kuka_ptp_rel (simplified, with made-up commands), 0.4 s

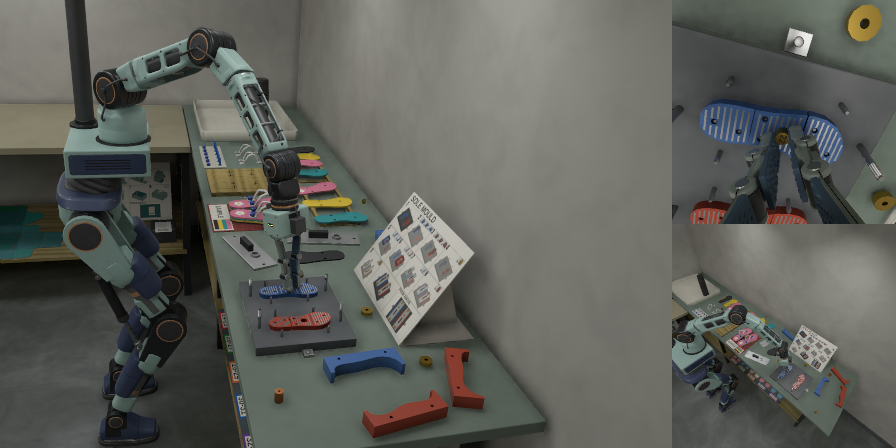R joints 45 60 -14 75 17 36 -4, 413 -534 791, 9 -18 -98, 87 49 -1, 12. Torso joints 351. Base. Camera 99 -1838 1559, 28 87 -41, 96 -27 8

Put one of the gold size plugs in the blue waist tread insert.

PTP_REL {A1 0.07, A2 0.05, A3 0.09, A4 -0.03, A5 0.05, A6 -0.08, A7 -0.05}
GRIP(27.0)
